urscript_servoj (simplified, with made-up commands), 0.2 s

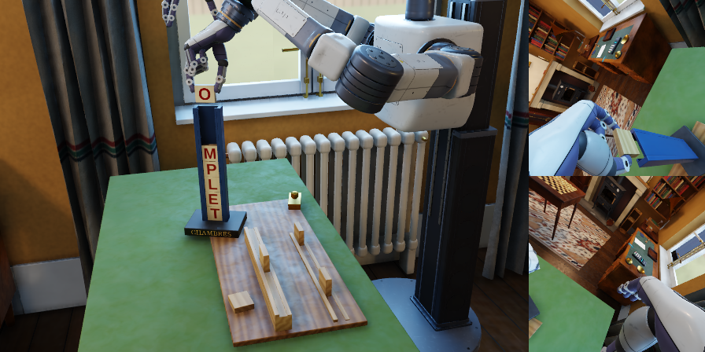R joints 118 15 -79 67 -101 95 -129, 624 -44 469, 0 0 -100, 100 0 0, 96, tips 15 -12 123, 21 106 124, 4 106 125, -13 107 122, -28 104 102. L joints 97 35 -67 92 65 -92 24, 629 163 353, 10 24 -97, -93 38 0, 24, tips 15 -20 124, 16 -73 125, 6 -45 62, -10 -43 56, -22 -42 50. Torso joints 624. Camera 730 1266 607, -18 -90 -39, -98 21 -3
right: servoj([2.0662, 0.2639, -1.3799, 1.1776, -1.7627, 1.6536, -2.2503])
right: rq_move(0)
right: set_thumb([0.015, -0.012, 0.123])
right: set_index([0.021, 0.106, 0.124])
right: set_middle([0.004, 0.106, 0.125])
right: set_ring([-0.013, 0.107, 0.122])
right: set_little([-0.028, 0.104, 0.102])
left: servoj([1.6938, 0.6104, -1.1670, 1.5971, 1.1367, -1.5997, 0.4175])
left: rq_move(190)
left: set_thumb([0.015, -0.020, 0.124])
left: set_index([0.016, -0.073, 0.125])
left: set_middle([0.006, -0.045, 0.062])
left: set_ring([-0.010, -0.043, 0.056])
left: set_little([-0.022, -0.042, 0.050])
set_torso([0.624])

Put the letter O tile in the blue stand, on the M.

left: rq_move(230)
left: set_thumb([0.018, -0.043, 0.118])
left: set_index([0.017, -0.050, 0.120])
left: set_ring([-0.010, -0.044, 0.056])
